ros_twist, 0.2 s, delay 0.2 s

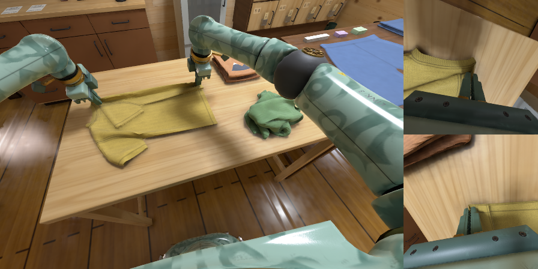R 734 -99 23, 26 5 -96, -96 -11 -27, 4. L 687 292 26, 27 2 -96, 95 12 27, 4. Base. Head -11 56. Camera 206 -13 411, 55 -11 -83, -19 -98 0

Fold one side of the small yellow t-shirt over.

right_twist: {linear: {x: 0.002, y: -0.001, z: -0.001}, angular: {x: -0.01, y: 0.01, z: -0.01}}
right_gripper: {position: 0.002}
left_twist: {linear: {x: 0.000, y: 0.000, z: 0.000}, angular: {x: 0.00, y: 0.00, z: 0.00}}
left_gripper: {position: 0.001}
cmd_vel: {linear: {x: 0.000, y: 0.000}, angular: {z: 0.00}}
head: {pan: 0.00, tilt: 0.00}
